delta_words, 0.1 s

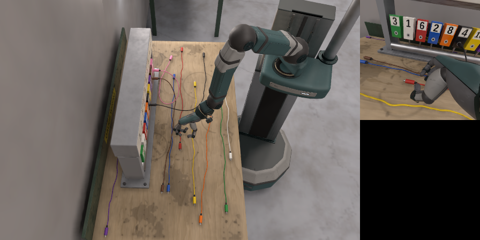R 21 1293 730, -12 84 -53, -98 0 22, 14, tips 17 26 107, 18 68 108, 6 44 74. Base. Camera 1340, 0 84 54, 100 0 0

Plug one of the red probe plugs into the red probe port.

R left 1 down 2 near 2 close 1t500500500i500500500m500500500 B500500500
